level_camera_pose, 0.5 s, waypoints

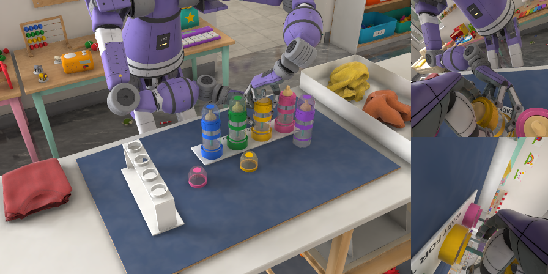R 155 767 1153, 48 27 -84, 87 -1 49, 51, tips 15 13 124, 24 79 125, 6 79 125, -10 42 56. L 158 701 1146, 0 100 0, 95 0 -32, 50, tips 15 -13 124, 24 -79 125, 6 -78 125, -10 -42 56. Base. Camera 841, -2 58 81, 100 4 0
R539692538548527416587499549051t500500500i500500500m500500500r500500500 L539675537500600500595500468050t500500500i500500500m500500500r500500500 B500500500

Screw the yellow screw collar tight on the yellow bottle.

R539692538548527417587499550036t502527495i499486498m499487497r500500501 L540675537500600500522500402036t501474495i499513498m500513497r500501501
